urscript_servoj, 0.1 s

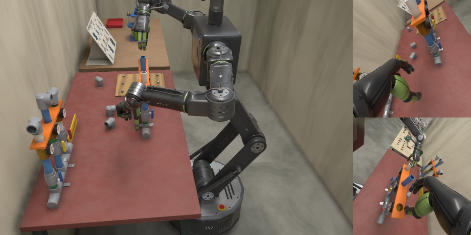R joints 101 55 -72 126 111 -68 -1, 338 -92 1146, 3 4 -100, 24 97 5, 43, tips 14 18 124, 23 75 125, 6 76 125, -10 40 64, -21 39 59. L joints 82 82 -88 112 112 -56 -42, 398 300 973, -1 -1 -100, -44 90 -1, 64, tips 15 -7 124, 24 -86 125, 7 -86 125, -10 -40 66, -21 -39 60. Torso joints 443. Base. Camera 331 1327 1702, -9 -82 -57, -100 10 2
servoj([1.7563, 0.9654, -1.2586, 2.2048, 1.9364, -1.1783, -0.0167]) # right
rq_move(141) # right
set_thumb([0.014, 0.018, 0.124]) # right
set_index([0.023, 0.075, 0.125]) # right
set_middle([0.006, 0.076, 0.125]) # right
set_ring([-0.010, 0.040, 0.064]) # right
set_little([-0.021, 0.039, 0.059]) # right
servoj([1.4380, 1.4345, -1.5359, 1.9539, 1.9497, -0.9741, -0.7377]) # left
rq_move(86) # left
set_thumb([0.015, -0.007, 0.124]) # left
set_index([0.024, -0.086, 0.125]) # left
set_middle([0.007, -0.086, 0.125]) # left
set_ring([-0.010, -0.040, 0.066]) # left
set_little([-0.021, -0.039, 0.060]) # left
set_torso([0.443])
set_base([0.000, 0.000, 0.0000])

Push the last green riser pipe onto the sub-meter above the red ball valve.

servoj([1.6839, 1.1333, -1.2406, 2.2464, 1.9641, -1.1924, -0.1364]) # right
set_thumb([0.015, 0.018, 0.124]) # right
set_ring([-0.010, 0.040, 0.066]) # right
set_little([-0.021, 0.040, 0.059]) # right
servoj([1.4374, 1.4346, -1.5361, 1.9518, 1.9504, -0.9748, -0.7395]) # left
rq_move(85) # left
set_index([0.023, -0.086, 0.125]) # left
set_little([-0.021, -0.039, 0.059]) # left
